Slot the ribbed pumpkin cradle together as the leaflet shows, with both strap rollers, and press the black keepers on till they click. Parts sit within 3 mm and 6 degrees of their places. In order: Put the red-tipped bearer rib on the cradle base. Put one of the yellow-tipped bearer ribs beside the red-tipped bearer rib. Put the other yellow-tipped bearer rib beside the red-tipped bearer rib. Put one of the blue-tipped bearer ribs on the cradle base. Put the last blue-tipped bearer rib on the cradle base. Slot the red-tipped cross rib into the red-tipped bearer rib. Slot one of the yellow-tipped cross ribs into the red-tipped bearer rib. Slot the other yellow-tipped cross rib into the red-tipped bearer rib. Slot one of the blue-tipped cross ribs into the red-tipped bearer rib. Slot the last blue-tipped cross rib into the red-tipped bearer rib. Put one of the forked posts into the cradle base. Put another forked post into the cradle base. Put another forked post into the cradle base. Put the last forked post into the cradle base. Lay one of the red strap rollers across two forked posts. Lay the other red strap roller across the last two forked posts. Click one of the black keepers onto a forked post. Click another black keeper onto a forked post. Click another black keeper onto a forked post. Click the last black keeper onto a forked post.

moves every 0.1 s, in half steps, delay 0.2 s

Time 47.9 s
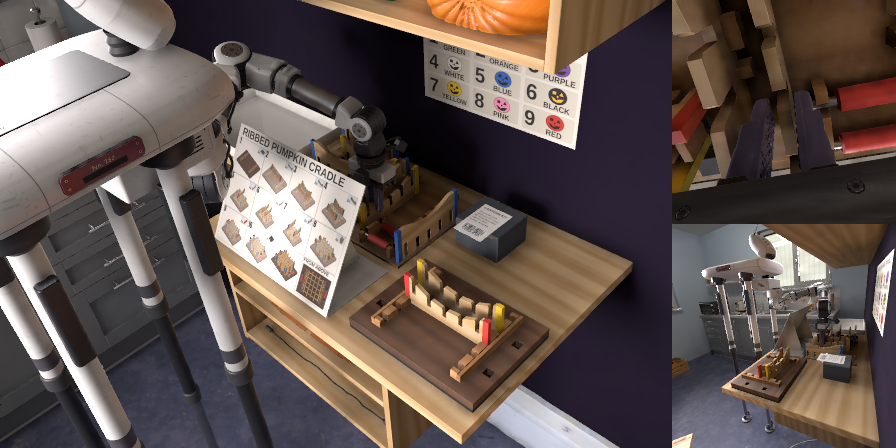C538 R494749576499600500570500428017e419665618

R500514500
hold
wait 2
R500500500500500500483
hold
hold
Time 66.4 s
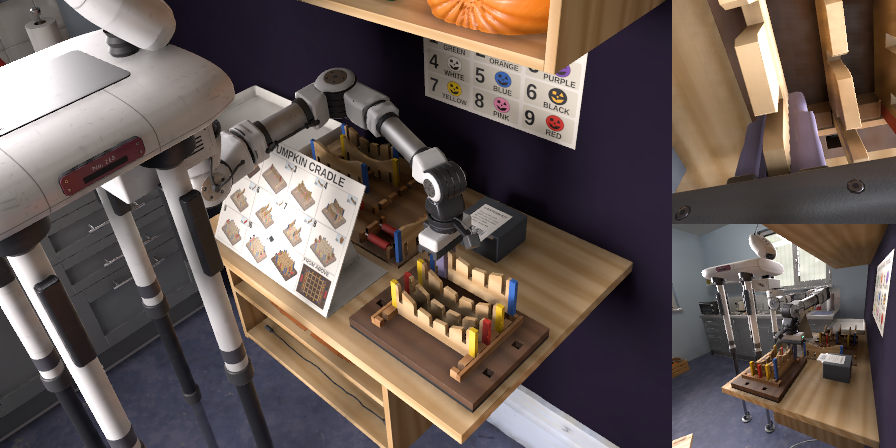C538 R529745509500600501427501432009e480672584

R500522500
R499522502
hold
R499504502
hold
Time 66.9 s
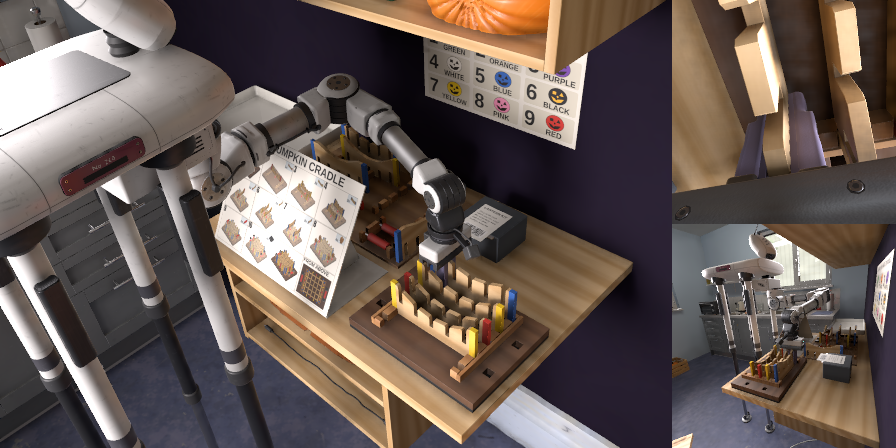C538 R529750509501600500427501432009e481675583

hold
R499502502499500502511
Re498508504
hold
hold
hold
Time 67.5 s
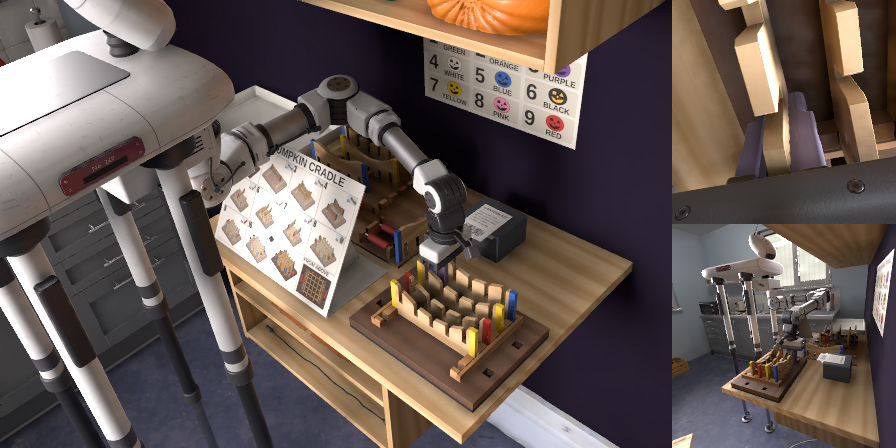C538 R529750509500600500427500432013e481676583

hold
R500488500
R500470500
R500444500
R500418500
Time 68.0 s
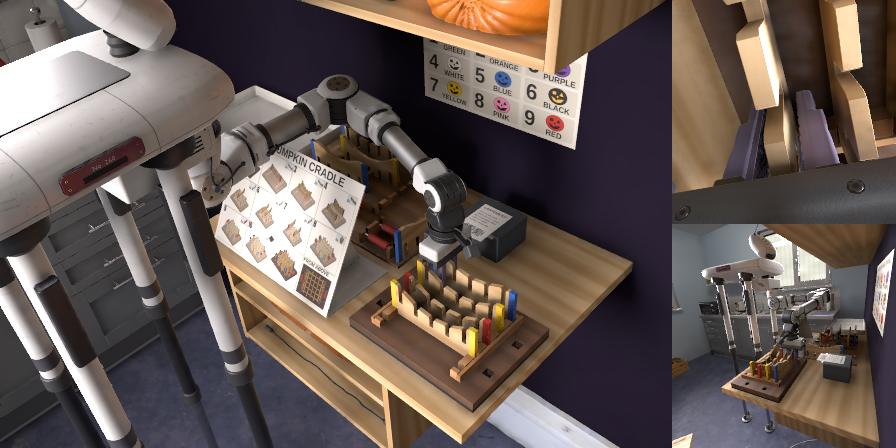C538 R529748509500600500427500432020e480674584

R497402505
R496396513
R488414537
R480446568
R473476596
